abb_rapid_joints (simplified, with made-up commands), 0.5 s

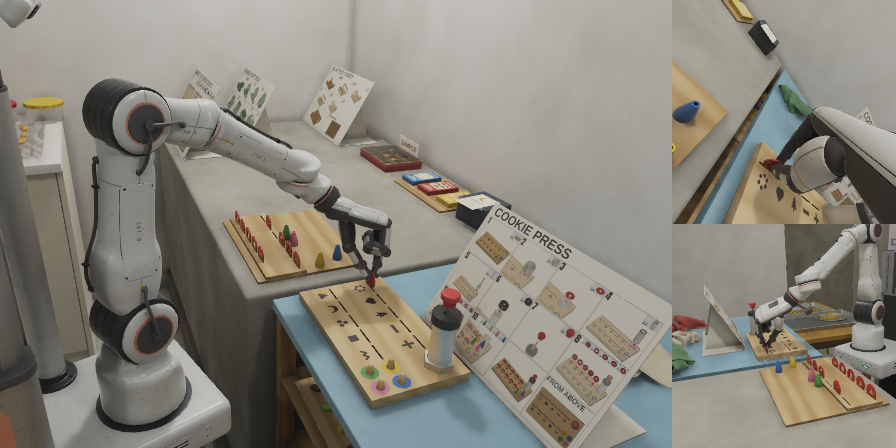R joints -9 -2 123 -72 48 52, 586 -55 886, -1 -36 -93, 93 -34 12, 0, tips 22 56 176, 24 75 178, 9 65 89, -15 61 79, -31 60 72. Torso joints 356. Base. Camera -196 -792 1520, 60 67 -44, 76 -65 6
MoveAbsJ [-9.1,-1.6,122.8,-72.5,48.0,52.2], v10, fine, tool0;
g_MoveTo 0.0;
Set_thumb [22.0,55.8,175.8];
Set_index [23.7,75.1,177.9];
Set_middle [9.1,64.6,89.3];
Set_ring [-14.6,61.1,79.2];
Set_little [-31.2,59.6,72.0];
Set_torso [356.1];
Set_base [0.0,0.0,0.0];

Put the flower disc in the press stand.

MoveAbsJ [-9.0,-1.3,123.1,-72.9,47.7,53.1], v10, fine, tool0;
Set_thumb [23.6,64.3,173.0];
Set_index [25.0,66.5,174.9];
Set_middle [9.1,63.7,89.9];
Set_ring [-15.0,61.6,78.8];
Set_little [-30.5,59.5,72.0];
Set_base [0.1,0.0,0.0];
